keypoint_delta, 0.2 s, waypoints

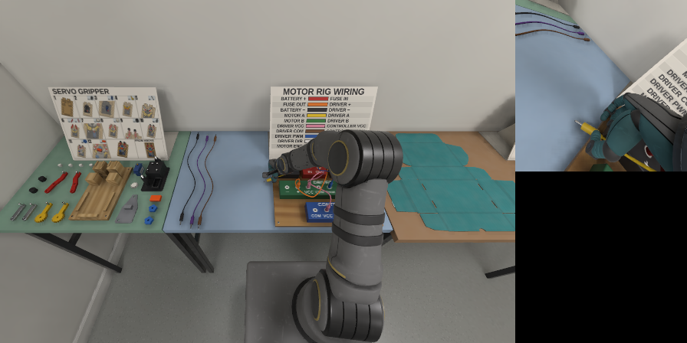R 57 678 504, -10 99 -9, -18 7 98, 12, tips 14 22 90, 15 57 91, 5 37 63. Base. Head 0 52. Camera 701, 0 79 62, 100 0 0

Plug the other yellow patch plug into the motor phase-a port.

R492511484514504524519500516t500500500i500500500m500500500 B500500500
